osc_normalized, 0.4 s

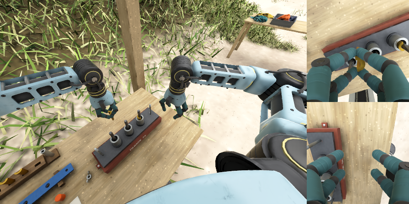R 374 -220 250, 0 0 -100, -91 -42 0, 44, tips 19 -30 131, 19 31 131, -19 31 131, -19 -30 131. L 469 55 246, 0 1 -100, 4 -100 -1, 0, tips 19 4 130, 19 -10 131, -19 -5 131, -19 5 131. Base. Camera 126 -29 675, 59 -23 -77, -36 -93 0

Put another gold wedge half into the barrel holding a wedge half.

[0.000, -0.004, -0.001, 0.000, 0.000, 0.000, 0.21, 0.000, 0.000, 0.000, 0.000, 0.000, 0.000, 0.000, 0.000, 0.000, 0.000, 0.000, 0.000, 0.017, -0.651, 0.134, -0.004, 0.004, 0.425, 1.00, 0.000, 0.000, 0.000, 0.000, 0.000, 0.000, 0.000, 0.000, 0.000, 0.000, 0.000, 0.000, 0.000, 0.000, 0.000]
